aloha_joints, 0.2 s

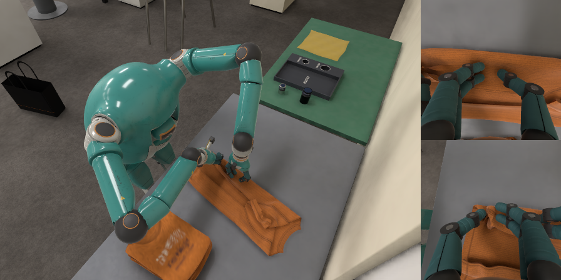R joints 96 57 -74 132 74 -45 98, 353 55 47, -2 67 -74, 100 2 -1, 16, tips 0 -17 145, 12 16 147, -12 16 147. L joints 144 36 -126 98 -57 49 58, 482 30 21, -1 0 -100, 99 -16 -1, 22, tips 0 20 145, 12 -19 147, -12 -19 147. Torso joints 384. Base. Camera 710 -526 1000, -34 53 -78, 84 54 0
[2.518, 0.632, -2.197, 1.717, -0.987, 0.856, 1.021, 0.17, 0.000, 0.020, 0.145, 0.012, -0.019, 0.147, -0.012, -0.019, 0.147, 1.675, 0.991, -1.288, 2.302, 1.297, -0.785, 1.713, 0.13, 0.000, -0.017, 0.145, 0.012, 0.016, 0.147, -0.012, 0.016, 0.147, 0.384, 0.000, 0.000, 0.000]

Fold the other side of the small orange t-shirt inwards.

[2.518, 0.632, -2.198, 1.717, -0.988, 0.855, 1.021, 0.17, 0.000, 0.020, 0.146, 0.012, -0.019, 0.147, -0.012, -0.019, 0.146, 1.675, 0.991, -1.288, 2.302, 1.297, -0.786, 1.713, 0.18, 0.000, -0.021, 0.146, 0.012, 0.020, 0.147, -0.012, 0.020, 0.147, 0.383, 0.000, 0.000, 0.000]
